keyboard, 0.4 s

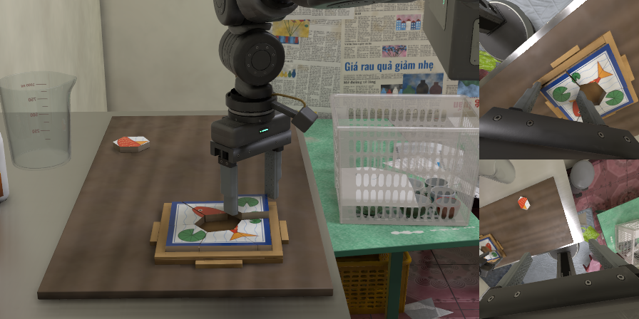R -46 173 1466, 0 100 0, 10 0 100, 110. L 14 466 1030, 0 100 0, -74 0 -68, 69. Base. Camera 1426, 0 37 93, 100 1 0

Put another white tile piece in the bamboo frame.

L> f9 s1 x10
